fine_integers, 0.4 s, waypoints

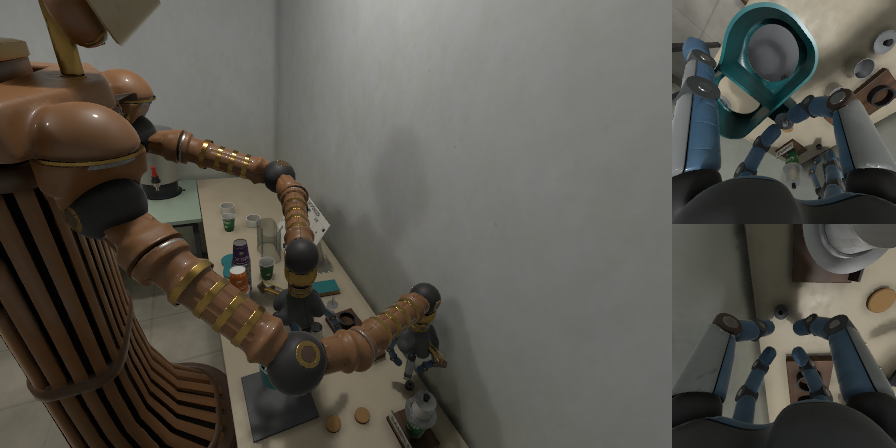R 781 -424 102, 7 -2 -100, -71 70 -6, 44, tips 0 -32 179, 31 0 178, 0 31 178, -31 0 178. L 440 -324 241, 0 0 -100, 0 100 0, 21, tips 0 20 162, 126 0 173, 0 -20 163, -121 0 174. Base. Camera 237 -869 948, 40 77 -50, 91 -40 10
78060,-42371,10216,-11942,28498,-732,4400,0,-3221,17876,3142,1,17836,5,3139,17835,-3116,3,17835,43956,-32387,24097,55,31397,-16,2064,0,1997,16209,12568,8,17312,15,-2026,16256,-12087,16,17421,0,0,0

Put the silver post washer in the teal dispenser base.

78050,-42367,10229,-11944,28504,-735,4421,0,-3211,17875,3173,1,17849,5,3173,17849,-3147,3,17847,43948,-32301,23566,-85,31468,-49,673,0,1744,16033,13192,7,16829,-80,-1545,15964,-12129,16,17422,-1,-72,4
